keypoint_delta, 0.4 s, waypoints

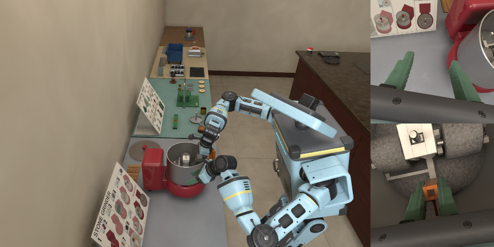R 89 1020 1156, -30 95 -2, 1 2 100, 17. L 48 913 920, -66 70 29, 40 0 91, 54. Base. Camera 1197, 1 56 83, 100 -2 0

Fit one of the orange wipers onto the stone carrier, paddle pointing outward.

R500502501502500487502501513 L500500500 B500500500
